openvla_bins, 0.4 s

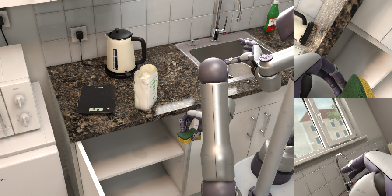R 374 -196 1360, -62 -17 77, 62 -70 35, 106, tips 16 -12 136, 28 115 137, 6 116 138, -18 116 134. L 191 157 1454, -35 83 44, 46 56 -69, 42, tips 16 -17 138, 25 -75 138, 5 -74 138, -13 -67 134. Camera 1826, 1 -81 -59

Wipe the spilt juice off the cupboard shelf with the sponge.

128 128 128 128 128 128 255 128 128 128 128 128 128 128 128 128 128 128 128 134 57 111 156 136 130 64 128 128 128 128 128 128 128 128 128 128 128 128
